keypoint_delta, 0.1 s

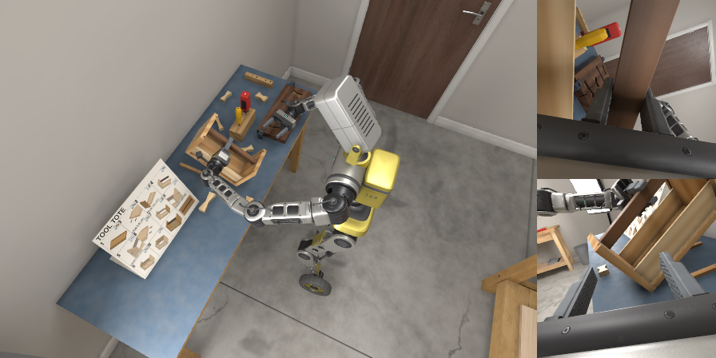R 51 1306 1081, -67 0 -74, -74 0 67, 78. L -148 1239 958, 35 0 94, 51 -84 -19, 32. Base. Camera 1473, 2 85 52, 100 -3 0

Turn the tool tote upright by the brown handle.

R501499500500500499500500499 L506489487480502508500491500 B500500500
